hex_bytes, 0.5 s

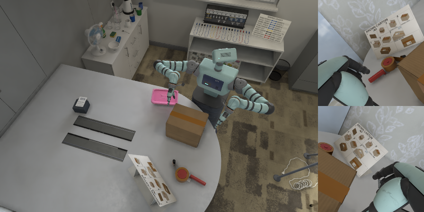R 77 1386 1011, 9 96 -25, -54 -17 -83, 61, tips 13 -11 103, 13 89 104, 5 37 63. L 421 1386 806, -26 96 -4, 48 17 86, 60, tips 13 11 103, 13 -88 104, 5 -37 62. Base. Camera 2758, -1 82 57, 100 2 0

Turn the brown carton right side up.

8018038008008008003D28008008008008008008008008007FF7FD7FF80080080040E80080080080080080080080080078E4059A4
